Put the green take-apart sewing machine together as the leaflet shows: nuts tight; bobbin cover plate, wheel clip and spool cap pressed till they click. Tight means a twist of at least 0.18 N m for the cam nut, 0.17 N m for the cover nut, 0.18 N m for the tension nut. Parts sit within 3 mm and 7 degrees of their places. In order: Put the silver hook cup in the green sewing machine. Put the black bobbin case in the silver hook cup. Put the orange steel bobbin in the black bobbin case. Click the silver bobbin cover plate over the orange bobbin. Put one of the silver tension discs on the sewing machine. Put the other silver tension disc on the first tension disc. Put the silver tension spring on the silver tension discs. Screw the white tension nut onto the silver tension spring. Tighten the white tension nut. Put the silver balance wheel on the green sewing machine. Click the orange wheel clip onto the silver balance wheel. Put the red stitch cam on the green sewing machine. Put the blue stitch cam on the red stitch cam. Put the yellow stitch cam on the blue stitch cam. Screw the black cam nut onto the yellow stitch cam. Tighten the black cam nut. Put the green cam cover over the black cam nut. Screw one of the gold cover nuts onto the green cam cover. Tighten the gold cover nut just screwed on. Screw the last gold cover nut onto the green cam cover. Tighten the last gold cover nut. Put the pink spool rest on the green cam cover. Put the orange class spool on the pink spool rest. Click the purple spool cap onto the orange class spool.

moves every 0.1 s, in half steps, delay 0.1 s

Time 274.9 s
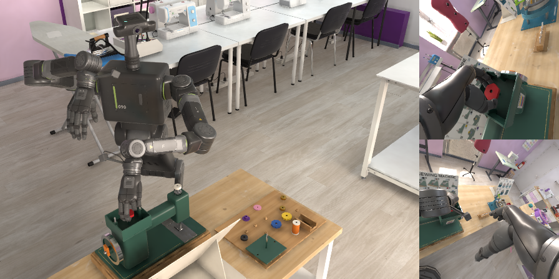C532 R396687573500600500483500401096t515488623i521606624m504606625r487607622l472604602e335663637 L428751536500600500505500600037t515479624i524427626m506428625r490458556l478458551e492720608

L498506502
L498506502
L499508504
L499510504
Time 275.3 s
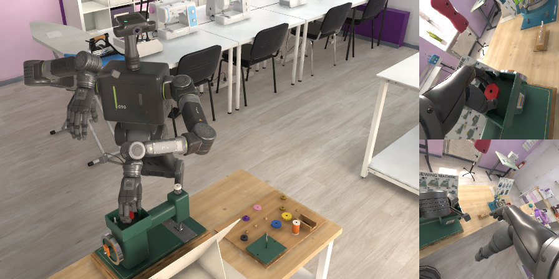C532 R396687573500600500483500401096t515488623i521606624m504606625r487607622l472604602e335663637 L428753536500600500505500600037t515479624i524427625m506428625r490458556l478458551e492720608

L500510502
L500510502
L498510502
L498510502
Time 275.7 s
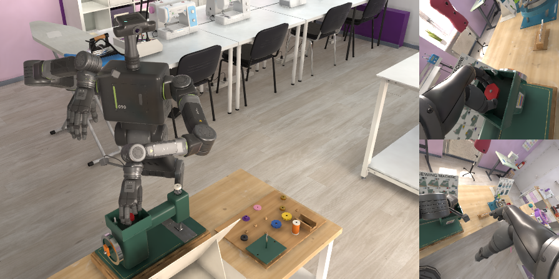C532 R396687573500600500483500401096t515488623i521606624m504606625r487607622l472604602e335663637 L428756536500600500505500600037t515479624i524427626m506428625r490458556l478458551e492722609

L498510502
L498510502
L498510502
L498510502
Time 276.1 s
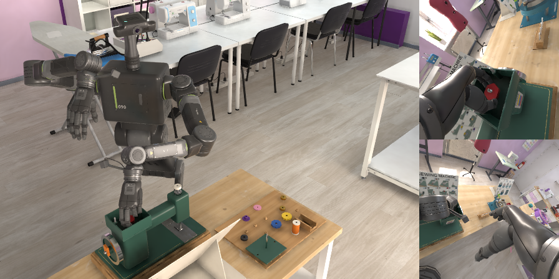C532 R396687573500600500483500401096t515488623i521606624m504606625r487607622l472604602e335663637 L428758536500600500505500600037t515479624i524427626m506428625r490458556l478458551e492723609

L501510504
L501510504
L500508502
L498508502
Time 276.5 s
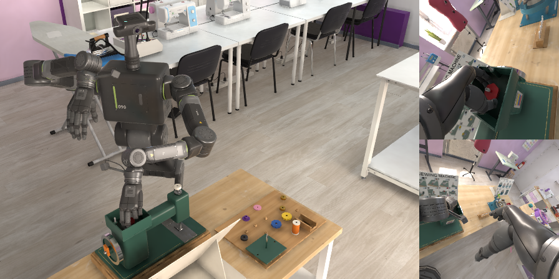C532 R396687573500600500483500401096t515488623i521606624m504606625r487607622l472604602e335663637 L428761536500600500505500600037t515479624i524427626m506428625r490458556l478458551e492724609

hold
hold
L498498502
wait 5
Lt500491498i500505499m500503499
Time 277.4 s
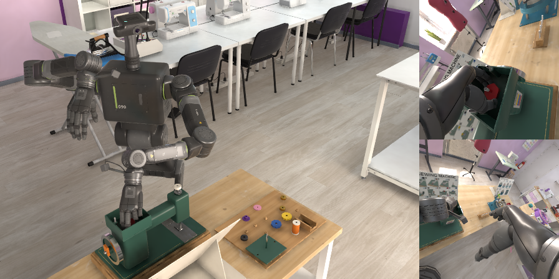C532 R396687573500600500483500401096t515488623i521606624m504606625r487607622l472604602e335663637 L428761536500600500505500600037t515479624i524427626m506428625r490458556l478458551e492725610

Lt500499500i500501500m500501500
Lt500501500i500499500m500499500
Lt500501500i500498500m500498500
Lt500502500i500497500m500498500
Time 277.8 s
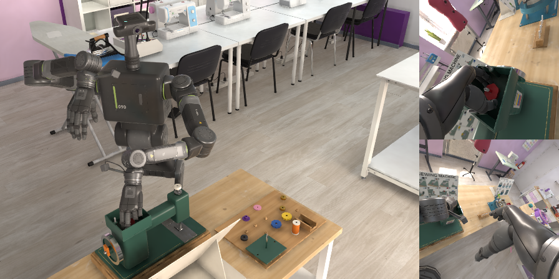C532 R396687573500600500483500401096t515488623i521606624m504606625r487607622l472604602e335663637 L428761536500600500505500600039t515481624i524426626m506427625r490458556l478458551e492725610

Lt500502500i500497500m500497500
Lt500505500i500495500m500495500r500501502l500501502
Lm500494500r500501503l500501503
Lt501505500i499496500m500494500r500502507l501503504
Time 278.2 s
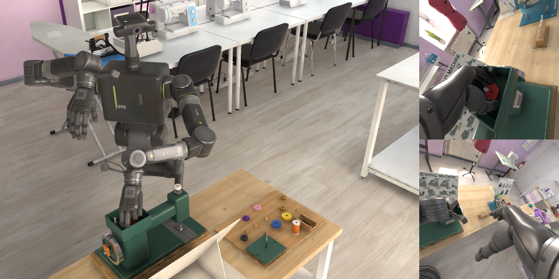C532 R396687573500600500483500401096t515488623i521606624m504606625r487607622l472604602e335663637 L428761536500600500505500600046t515484624i524422626m506424625r490458557l478459552e492725610

Lt501502500i499499500r500501506l501501505
Lt501500500i500501500
Lt500499500l500500503
Lr500500503l500501503
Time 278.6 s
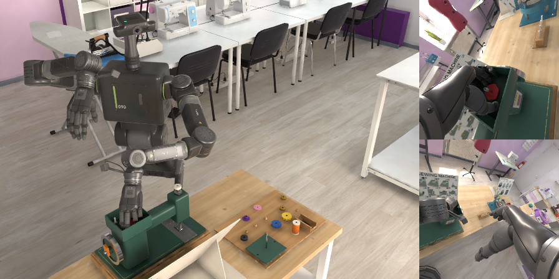C532 R396687573500600500483500401096t515488623i521606624m504606625r487607622l472604602e335663637 L428761536500600500505500600051t515486624i524420626m507420625r490460563l479460557e492725610

L500496502t500496500i500501500m500501500
L500494502t500492499i500503499m500504499r500500499l500500499
L500488502r500500497l501500497
L500480502t500502500i500499500m499500500r500500501l500500501
L500470502i500498501l500500502
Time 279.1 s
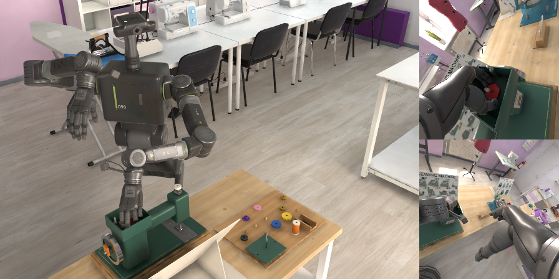C532 R396687573500600500483500401096t515488623i521606624m504606625r487607622l472604602e335663637 L428760536500600500505500600041t515479624i524423625m507424624r490460563l479461557e492725609

L498464502m500498501r500500502l500500502
L499458504r500500501
L497458505
L498462502
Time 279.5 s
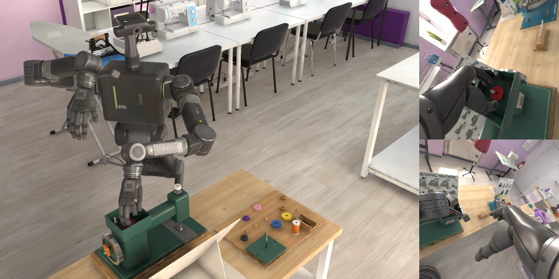C532 R396687573500600500483500401096t515488623i521606624m504606625r487607622l472604602e335663637 L428753536500600500505500600048t515485624i524421626m506421625r490460566l479461559e492722609

L498472502
L498484502
L498492502
hold
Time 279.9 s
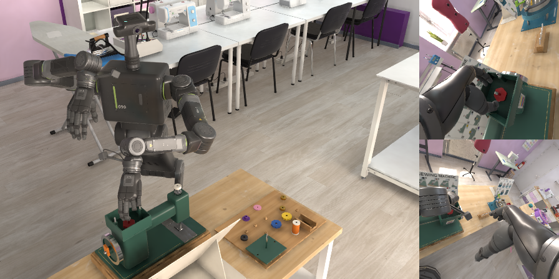C532 R396687573500600500483500401096t515488623i521606624m504606625r487607622l472604602e335663637 L428749536500600500505500600049t515485624i524421626m506421625r490460566l479461559e491719608

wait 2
L500480502501500504500t500502500i500498500m500498500
L502458502503500510500
L507432503504500516500t500502500
L509418505506500523500
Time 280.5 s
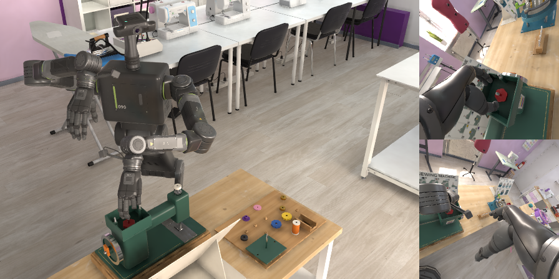C532 R396687573500600500483500401096t515488623i521606624m504606625r487607622l472604602e335663637 L428745536497600501505499600051t515486624i524420626m506420625r490460566l479461559e491718608

L517402505507500529500e523470503
L526392508507500535500e527464502
L536390513510500539500
L545398519510500541500
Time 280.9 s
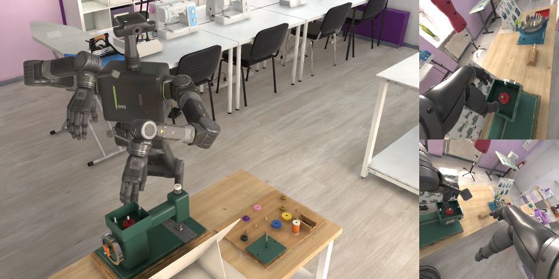C532 R396687573500600500483500401096t515488623i521606624m504606625r487607622l472604602e335663637 L431727537478597505506496600052t515487624i524419626m507419625r490460566l479461559e496712608

L559406525508500541500
L568420532508500541500
L581436540510500539500
L592450545510500539500
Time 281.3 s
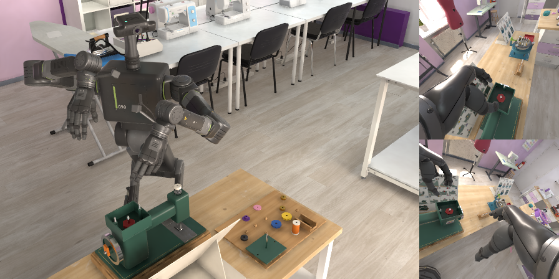C532 R396687573500600500483500401096t515488623i521606624m504606625r487607622l472604602e335663637 L441708542452587511507492599052t515487624i524419626m507419625r490460566l479461559e506710612

L601468549508500539500
L606484555508500541500
L608502556508502537500e583536578
L608514554507502533500e578532585
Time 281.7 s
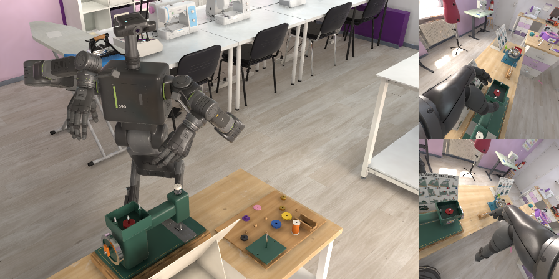C532 R396687573500600500483500401096t515488623i521606624m504606625r487607622l472604602e335663637 L460701551430570515510488599053t515487624i524419626m506419625r490460566l479461559e521716623

L607528552507502529500
L605536553506500525500
L601544549503500520500
L598548548502502514500
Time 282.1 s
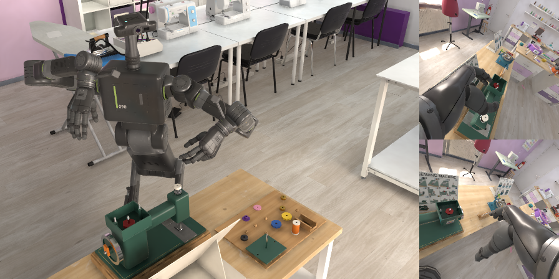C532 R396687573500600500483500401096t515488623i521606624m504606625r487607622l472604602e335663637 L482705561417552518513487598053t515487624i524419626m506419625r490460566l479461559e536722641

L596554546501502508500
L594558544498502502500
L590562543497502494500
L590568543496504488500
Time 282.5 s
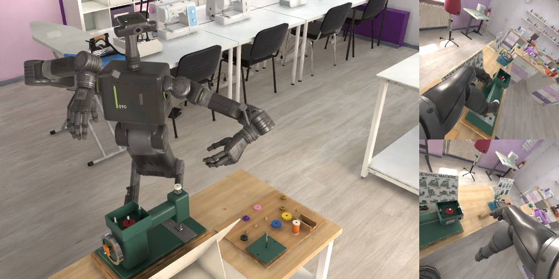C532 R396687573500600500483500401096t515488623i521606624m504606625r487607622l472604602e335663637 L501715570413546518514488598053t515487624i524419626m506419625r490460566l479461559e544722657

L587570539495504483500
L583576538494504477500
L578578536491502471500
L576580535491502467500
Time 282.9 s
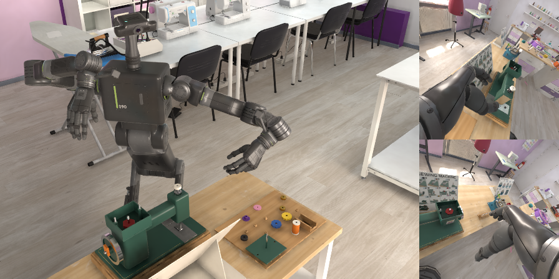C532 R396687573500600500483500401096t515488623i521606624m504606625r487607622l472604602e335663637 L519729577419556518515490598053t515487624i524419626m506419625r490460566l479461559e546724665

L574580533490504463500
L571584529492504461500
L567584526492504459500
L563584525490504459500
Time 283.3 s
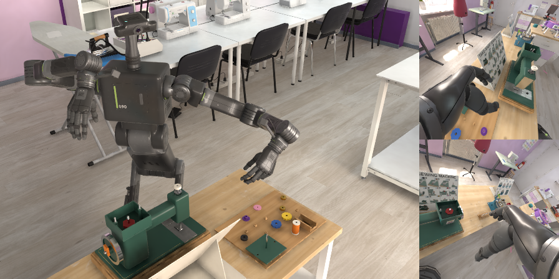C532 R396687573500600500483500401096t515488623i521606624m504606625r487607622l472604602e335663637 L535746583435574514514494599053t515487624i524419626m506419625r490460566l479461559e546729671

L558580523489504457500e497520531
L554582522490504459500e497520531
L551586518490504459500
L551590516490502459500
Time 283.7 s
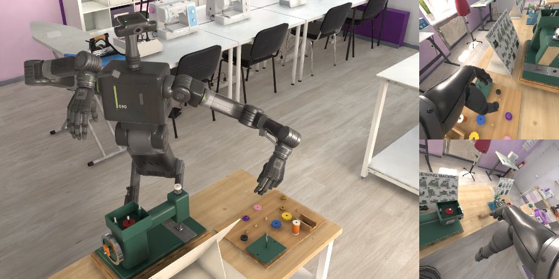C532 R396687573500600500483500401096t515488623i521606624m504606625r487607622l472604602e335663637 L549764588458590510515496599053t515487624i524419626m506419625r490460566l479461559e545733677

L551594514490502459500
L549600515490502459500
L544602511490504463500
L540602510493502467500
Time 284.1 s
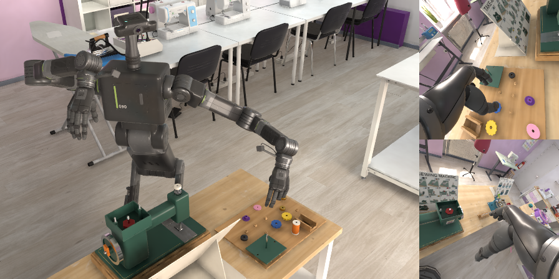C532 R396687573500600500483500401096t515488623i521606624m504606625r487607622l472604602e335663637 L560784590484599504516499599053t515487624i524419626m506419625r490460566l479461559e543740682

L533592505495502479500
L523582505
L512562502
L504544501
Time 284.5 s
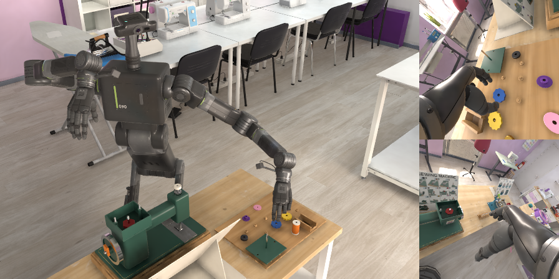C532 R396687573500600500483500401096t515488623i521606624m504606625r487607622l472604602e335663637 L568803591500600500518500598053t515487624i524419626m506419625r490460566l479461559e539747682

L500522500
hold
hold
hold
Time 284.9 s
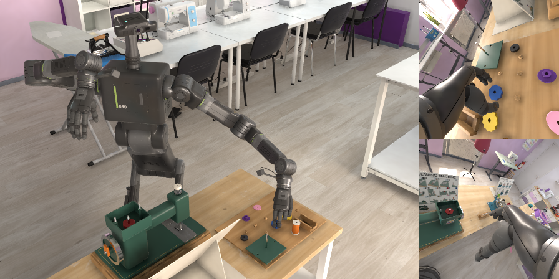C532 R396687573500600500483500401096t515488623i521606624m504606625r487607622l472604602e335663637 L569810591500600500518500598053t515487624i524419626m506419625r490460566l479461559e537749680

hold
hold
L496496501
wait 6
L498504500
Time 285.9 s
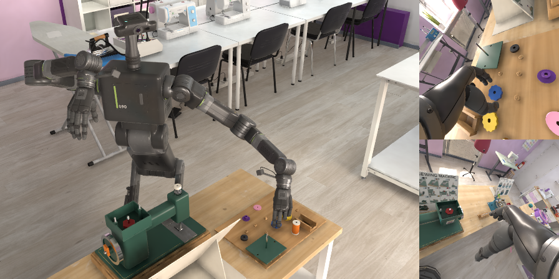C532 R396687573500600500483500401096t515488623i521606624m504606625r487607622l472604602e335663637 L569809591500600500518500598053t515487624i524419626m506419625r490460566l479461559e537749680

L498510500
L498516500
L498516500
L498516500
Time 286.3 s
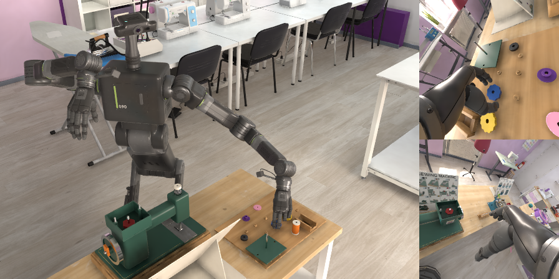C532 R396687573500600500483500401096t515488623i521606624m504606625r487607622l472604602e335663637 L569812591500600500518500598053t515487624i524419626m506419625r490460566l479461559e537750679

L498512500
hold
hold
hold
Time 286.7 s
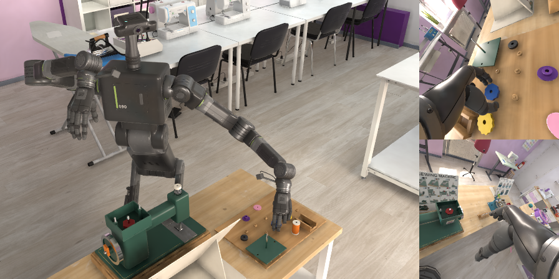C532 R396687573500600500483500401096t515488623i521606624m504606625r487607622l472604602e335663637 L569814591500600500518500598053t515487624i524419626m506419625r490460566l479461559e536751678

Lt500497500i500503500m500503500
Lt500491500i500508500m500508500
Lt500498500i500502500m500502500
Lt500494499i500502499m500502499r500500499
Lt500499500i500504500m500502500r499500500
Lt500497500i500506500m500505500
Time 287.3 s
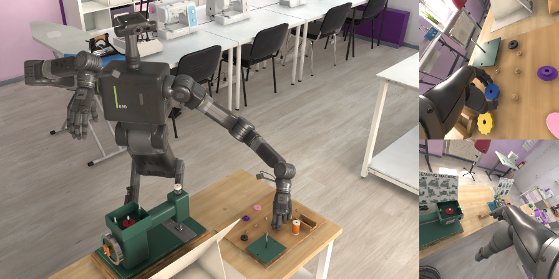C532 R396687573500600500483500401096t515488623i521606624m504606625r487607622l472604602e335663637 L569814591500600500518500598044t515482624i524423626m507424625r490460566l479461559e536751678

Lt500497500
Lt500499500i500501500m499500500
Lt500494499i499503499m500501499r500500499
Lt501488498i499505498m500504498r500500497l501500498
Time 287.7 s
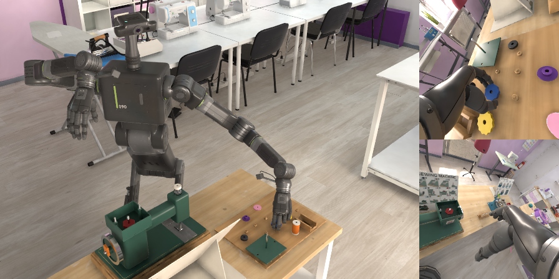C532 R396687573500600500483500401096t515488623i521606624m504606625r487607622l472604602e335663637 L569814591500600500518500598040t515481624i524427626m506426625r490460566l479461559e536751678

Lt501485497i499507498m500506498
Lr500500497l501499497
Li499508499m500506499r500500497
Ll501500497
Lr500500497l500500498
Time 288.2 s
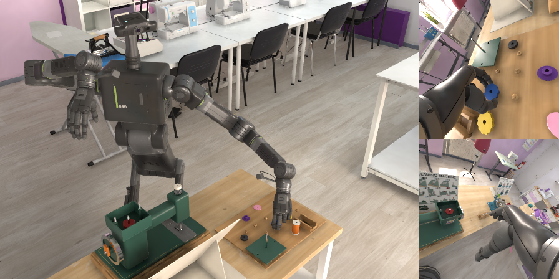C532 R396687573500600500483500401096t515488623i521606624m504606625r487607622l472604602e335663637 L569814591500600500518500598037t515479624i524427625m506427625r490460562l479460556e536751678

Ll500500498
L496488501r500499497l500500498
L494474499
L481456493r500499498l500499498e514482512
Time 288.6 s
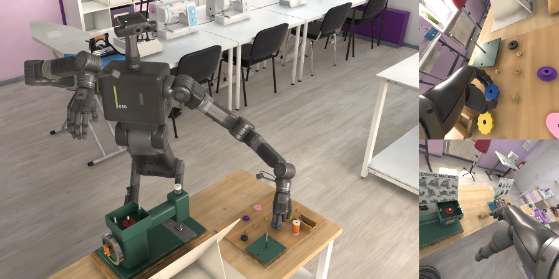C532 R396687573500600500483500401096t515488623i521606624m504606625r487607622l472604602e335663637 L569813591500600500518500598037t515479624i524428625m506427625r490460559l479461553e536751679

L461448482500498500500
L441440471500498502500
L425434463500496502500r500499499l500499499
L417428458501496504500
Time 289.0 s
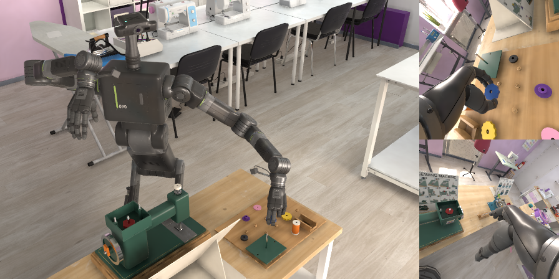C532 R396687573500600500483500401096t515488623i521606624m504606625r487607622l472604602e335663637 L560803587499600500517500599037t515479624i524428625m506427625r490459558l478460552e538748681

L411428459501496504500
L409428459501496504500r500499499l500499499
L409428459501496504500
L409430461501496504500
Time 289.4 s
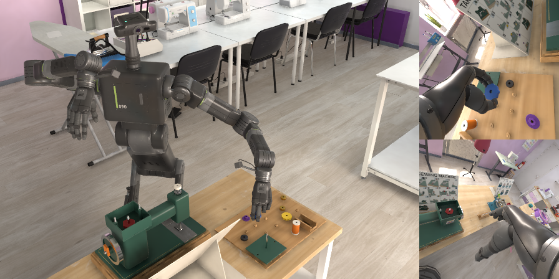C532 R396687573500600500483500401096t515488623i521606624m504606625r487607622l472604602e335663637 L543789578498600501514500599037t515479624i524428625m506427625r490458556l478458551e540745679

L407432462501496504500
L405432462500496502500
L405432462500496502500
L405434464500496502500
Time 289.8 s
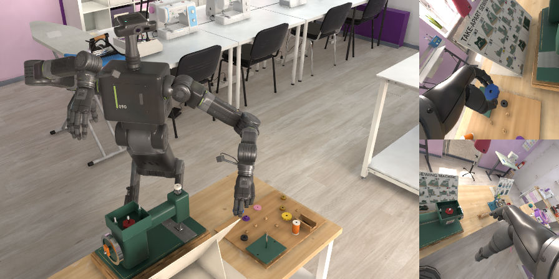C532 R396687573500600500483500401096t515488623i521606624m504606625r487607622l472604602e335663637 L524776570496600501511499599037t515479624i524428625m506427625r490458556l478458551e541741671

L403434464
L401436465498498502500
L402438467
L400440467
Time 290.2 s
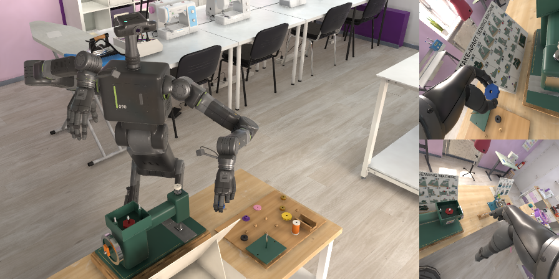C532 R396687573500600500483500401096t515488623i521606624m504606625r487607622l472604602e335663637 L505764563495600501509499600037t515479624i524428625m506427625r490458556l478458551e537740658

L398440467500502500500
L398442467500504500500
L396444467498504498500
L394448468498504498500
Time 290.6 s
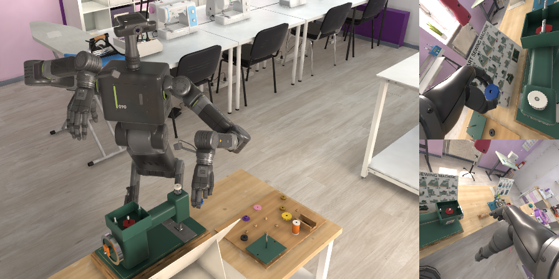C532 R396687573500600500483500401096t515488623i521606624m504606625r487607622l472604602e335663637 L488754556495600502510499599037t515479624i524428625m506427625r490458556l478458551e527741641

L392450468498504498500
L392452468499504496500
L390456468499504496500
L388464469497506496500
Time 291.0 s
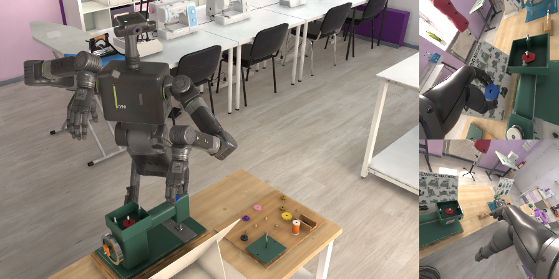C532 R396687573500600500483500401096t515488623i521606624m504606625r487607622l472604602e335663637 L464744548497600501513499599037t515479624i524428625m506427625r490458556l478458551e512739625

L386470469498506498500
L388482469498504498500
L388496469498504498500
L402516471
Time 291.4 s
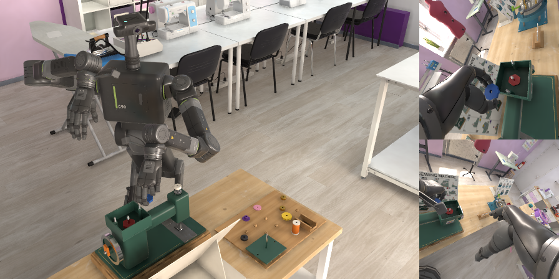C532 R396687573500600500483500401096t515488623i521606624m504606625r487607622l472604602e335663637 L442739541499600500516500599037t515479624i524428625m506427625r490458556l478458551e495734614

L423534475498502498500
L451544483
L477544493
L494532499
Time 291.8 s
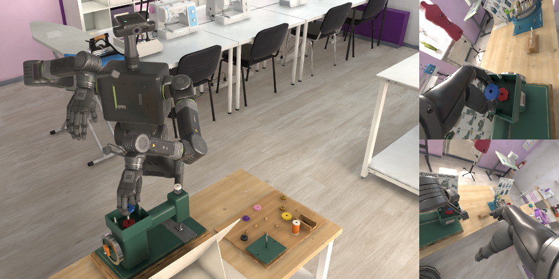C532 R396687573500600500483500401096t515488623i521606624m504606625r487607622l472604602e335663637 L428746536500600500518500598037t515479624i524428625m506427625r490458556l478458551e482734610

L500516502
hold
L498498502500500500500
hold
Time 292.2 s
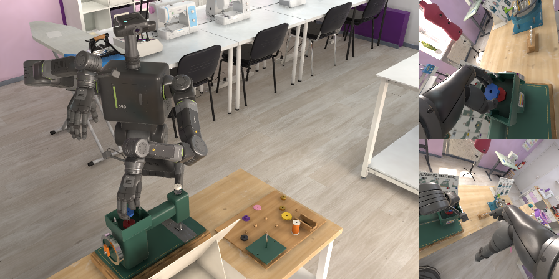C532 R396687573500600500483500401096t515488623i521606624m504606625r487607622l472604602e335663637 L428750536500600500518500598037t515479624i524428625m506427625r490458556l478458551e482736611

hold
hold
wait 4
L501496504
hold
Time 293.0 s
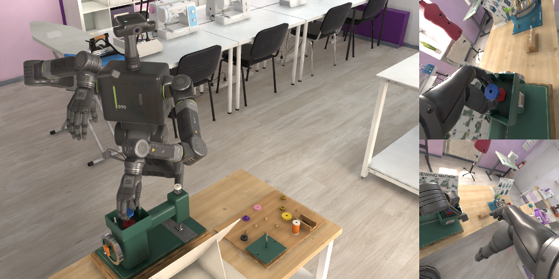C532 R396687573500600500483500401096t515488623i521606624m504606625r487607622l472604602e335663637 L428750536500600500518500598037t515479624i524428625m506427625r490458556l478458551e482736611

L501498504
hold
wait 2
L498500502
L498504502
